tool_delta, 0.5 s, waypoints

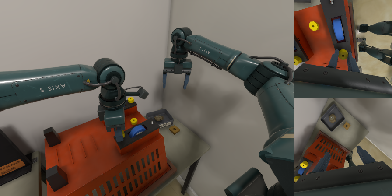R 128 296 529, 0 100 -1, 100 0 -9, 83. L -89 334 282, 0 100 0, 17 0 -98, 27. Base. Camera 663, 0 57 82, 100 0 0

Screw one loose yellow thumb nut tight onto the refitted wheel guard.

L500500503500501499497 B500500500
